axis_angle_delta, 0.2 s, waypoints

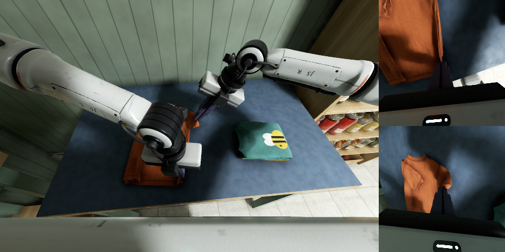R 482 -34 66, 5 43 -90, -14 -89 -43, 2. L 287 29 26, 1 -6 -100, -13 -99 6, 3. Base. Head 0 54. Camera 143 0 480, 58 0 -81, 0 -100 0

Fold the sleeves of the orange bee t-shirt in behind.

right position: 0.2 1.5 1.4; rotation: -0.99 0.06 0.15 5.3; gripper: 0.0
left position: 0.1 0.4 0.7; rotation: -0.98 -0.18 0.00 2.6; gripper: 0.6
base: 0.0 0.0 0.0
